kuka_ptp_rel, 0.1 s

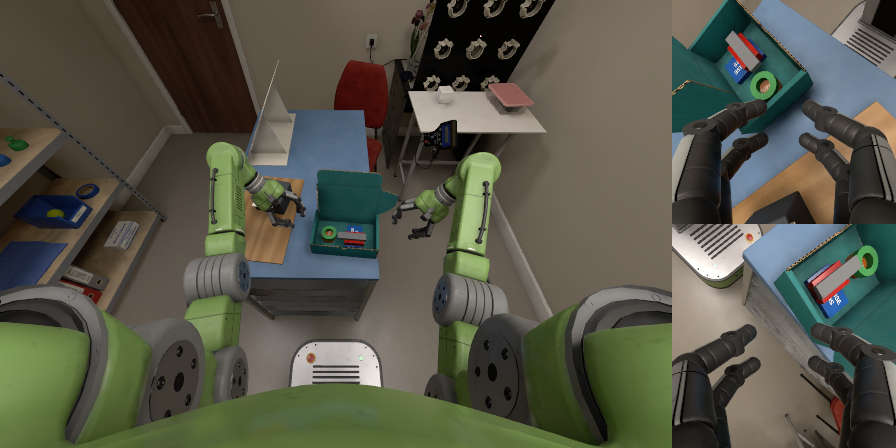R joints 18 -17 92 31 85 -148 -1, 482 -221 973, -3 42 -91, 62 72 31, 50, tips 19 -33 146, 18 33 146, -18 33 147, -18 -33 146. L joints 10 -2 77 28 98 -151 13, 512 135 976, -14 -56 -82, -64 68 -35, 32, tips 19 24 146, 18 -24 146, -18 -24 146, -18 24 147. Torso joints 740. Base. Head 0 57. Camera 103 0 1573, 54 0 -84, 0 -100 0

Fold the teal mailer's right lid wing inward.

R: PTP_REL {A1 1.56, A2 3.23, A3 -1.37, A4 -3.64, A5 1.80, A6 0.40, A7 1.47}
R: GRIP(50.3)
L: PTP_REL {A1 -1.50, A2 -2.38, A3 0.69, A4 3.16, A5 -2.41, A6 0.04, A7 -2.04}
L: GRIP(32.0)
SET_torso({t1 1.4})
